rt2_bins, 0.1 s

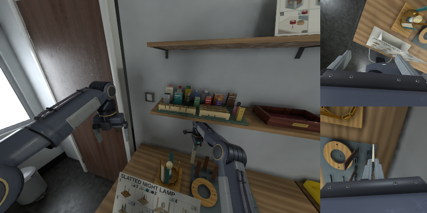R 660 -299 967, 0 0 -100, 99 -12 0, 4. L 457 185 1260, 0 0 -100, 0 -100 0, 110. Base. Camera 66 -5 1593, 91 -5 -41, -5 -100 0

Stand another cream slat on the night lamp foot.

0 127 147 128 128 128 135 255 128 128 128 128 128 128 0 128 128 128
